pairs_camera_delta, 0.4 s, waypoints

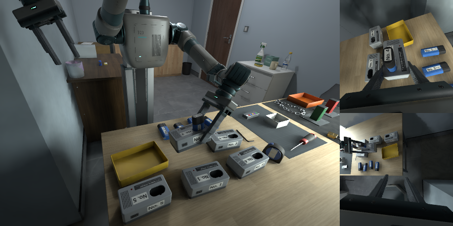R -362 -195 544, 36 87 33, -92 39 -5, 58. L 105 80 591, -53 84 13, -37 -37 85, 75. Camera 1258, 6 -85 -52

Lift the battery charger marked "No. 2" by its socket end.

R: position x=+118 y=+52 z=-47 rotation rx=+5.4 ry=-8.3 rz=-8.8 | L: position x=-18 y=-30 z=-44 rotation rx=-11.1 ry=+9.5 rz=-20.5 grip=-10
